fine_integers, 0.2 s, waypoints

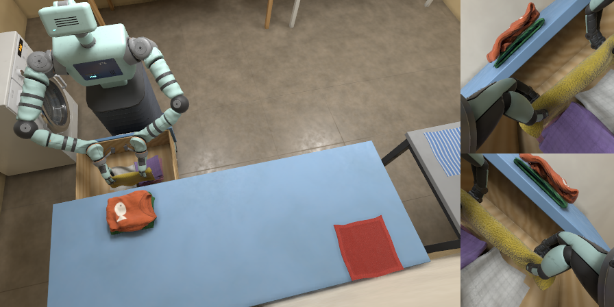R 512 -87 728, 6 12 -99, 100 1 6, 11, tips 13 29 104, 17 52 105, 4 52 105. L 511 73 728, 5 -12 -99, -100 0 -5, 10, tips 14 -29 104, 17 -51 105, 4 -52 104. Base. Camera 1151 415 2147, -42 9 -90, 21 98 0
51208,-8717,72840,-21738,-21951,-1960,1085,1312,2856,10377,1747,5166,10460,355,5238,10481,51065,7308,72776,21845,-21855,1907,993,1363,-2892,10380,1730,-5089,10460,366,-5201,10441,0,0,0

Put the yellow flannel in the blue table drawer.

52554,-8716,70923,-21870,-22127,-2343,0,1417,3756,10078,1738,4605,10287,366,5109,10343,52463,7358,70907,21976,-22041,2308,43,1381,-3660,10149,1701,-4534,10282,372,-4972,10358,-3,1,0
